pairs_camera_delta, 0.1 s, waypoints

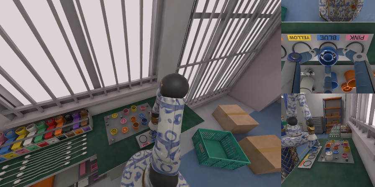R 105 319 775, 0 78 63, -100 -6 7, 50, tips 0 -33 147, 28 17 146, -30 17 146. Base. Camera 1549, 0 -77 -63

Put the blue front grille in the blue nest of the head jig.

position x=-1 y=+5 z=+5 rotation rx=+0.4 ry=-0.1 rz=-0.3 grip=-14 thumb thumb_x=+0 thumb_y=+9 thumb_z=-2 index index_x=-11 index_y=-7 index_z=-4 middle middle_x=+12 middle_y=-7 middle_z=-3 | base forward=+1 left=+0 turn_left=+0.1
